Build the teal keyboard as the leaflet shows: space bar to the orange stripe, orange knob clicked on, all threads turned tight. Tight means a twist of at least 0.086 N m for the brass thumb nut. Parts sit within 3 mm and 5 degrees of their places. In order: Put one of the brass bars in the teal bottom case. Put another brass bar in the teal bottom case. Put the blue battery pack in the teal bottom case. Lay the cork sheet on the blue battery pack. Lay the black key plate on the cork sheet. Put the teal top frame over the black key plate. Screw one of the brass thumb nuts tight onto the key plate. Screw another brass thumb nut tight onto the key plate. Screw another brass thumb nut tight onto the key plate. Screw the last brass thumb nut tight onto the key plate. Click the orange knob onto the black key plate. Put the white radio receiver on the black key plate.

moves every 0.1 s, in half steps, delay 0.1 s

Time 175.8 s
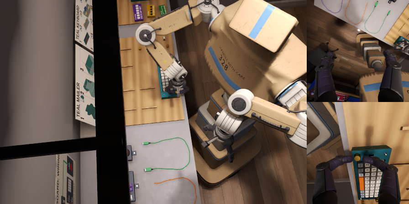C565 R517896445499600500400499491020t500481630i500518631e482794470 L549790339500600500445500583126t500575646i500426647e602720327

R502498501500474500500
hold
hold
Rt500505500i500495500
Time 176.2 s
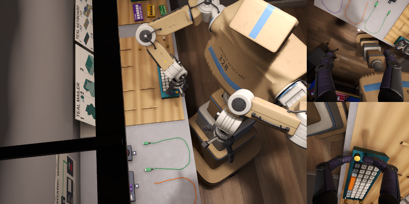C565 R517896445499600500404500471020t500481630i500518631e482793469 L549790339500600500445500583126t500575646i500426647e602720327

R502498501500502500500
R502498501500504500500t500505500i500495500
R502498501500512500500t500499500i500495500
R502496501499548502500i500499500
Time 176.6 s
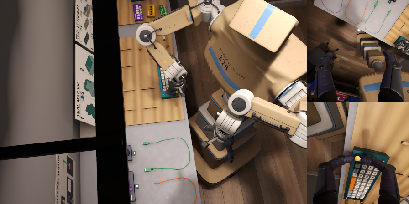C565 R517896445500600500404500473012t500485631i500514631e482793469 L549790339500600500445500583126t500575646i500426647e602720327

R502496501499588502500t500504497i500492496
R502498504500606500500t500511493i500485490
R502498504500612500500t500514491i500480486
R502498504499610502500t500511494i500483489
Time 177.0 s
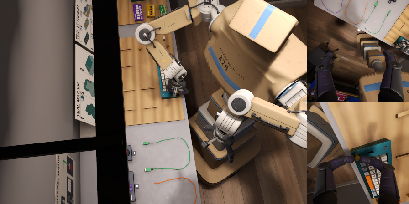C565 R517896445500600500407500538010t500485629i500512630e482795472 L549790339500600500445500583126t500575646i500426647e602720327

R503498502499608502500t500513493i500481488
R503498502499610502500i500480487
R503498502501612503500t500514492i500479486e503510507
R503498502502612501500
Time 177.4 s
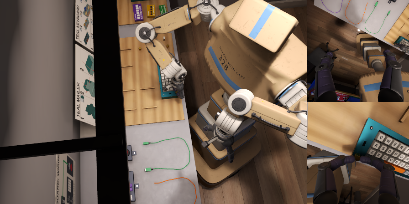C565 R517896445500600500465500594010t500485630i500512630e482799476 L549790339500600500445500583126t500575646i500426647e602720327

R503498502500612500500
R503498502499608502500
R504498501499610502500e502508504
R504498501500610500500
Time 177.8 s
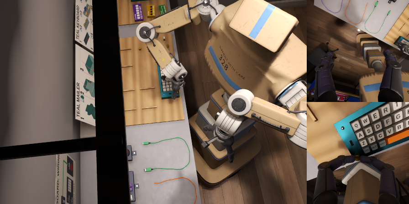C565 R517896446500600500546500589010t500485630i500512631e483801478 L549790339500600500445500583126t500575646i500426647e602720327

R503500499502610501500
R503500499501610503500
R503500499499608502500
R503500499500596500500
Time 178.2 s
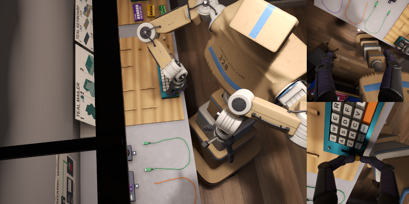C565 R518896445499600500596501527010t500486630i500512631e484804479 L549790339500600500445500583126t500575646i500426647e602720327

R502500501500580500500
R502500501499570502500e499496494
R500500500499570502500
R500500500500570500500e499494494
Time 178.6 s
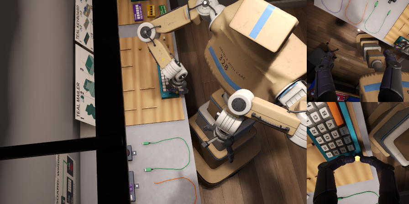C565 R518896445499600500594500467010t500486630i500512631e484805480 L549790339500600500445500583126t500575646i500426647e602720327

R500500500500570500500
R500500500502570501500
R500500500502572501500e499500497
R500500500499568502500e496492495
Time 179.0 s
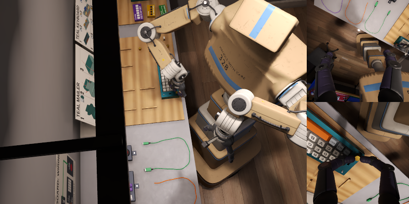C565 R518896445500600500564500423010t500486630i500512631e484805480 L549790339500600500445500583126t500575646i500426647e602720327

R499500502499568502500
R499500502499572502500
R499500502500570500500
R499500502500570500500e502502501
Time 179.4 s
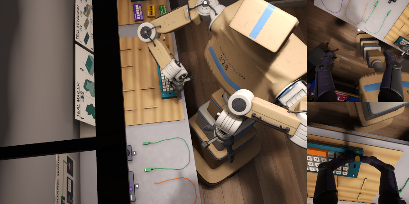C565 R518896445500600500517500401010t500486630i500512631e484805480 L549790339500600500445500583126t500575646i500426647e602720327

R499500502501570503500e496490492
R501500503501568503500
R501500503500566500500
R501500503500542500500
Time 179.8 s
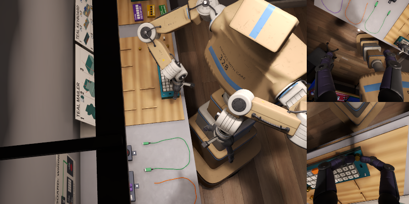C565 R517896445499600500465500406010t500486630i500512631e484805480 L549790339500600500445500583126t500575646i500426647e602720327

hold
hold
hold
R501500503500510500500e497496498
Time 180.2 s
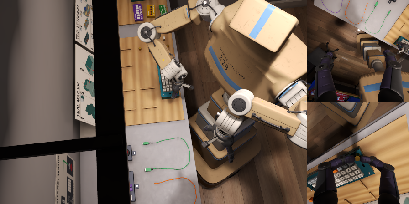C565 R517896445500600500454500411010t500486630i500512631e485806480 L549790339500600500445500583126t500575646i500426647e602720327

R501500503500522500500
R501500503500528500500
R501500503500526500500
R501500503500514500500
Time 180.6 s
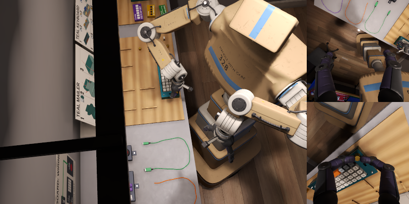C565 R517896445500600500440500420010t500486630i500512631e484805480 L549790339500600500445500583126t500575646i500426647e602720327

hold
hold
R501500503499510502500
R501500503499522502500
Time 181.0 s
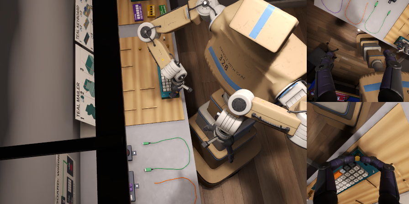C565 R517896445500600500436500423010t500486630i500512631e484806481 L549790339500600500445500583126t500575646i500426647e602720327

R501500503500524500500
R501500503502522501500t500513492i500478484
R501500503502514501500
hold
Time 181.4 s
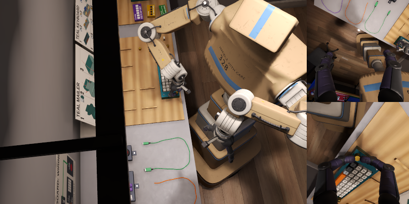C565 R517896445499600500424500435010t500486630i500512631e485806481 L549790339500600500445500583126t500575646i500426647e602720327

hold
Rt500510494i500483489
R502500504500496500500t500504498i500494497
R502500504500490500500t500499500i500501500
R501500503500478500500t500496500i500503500
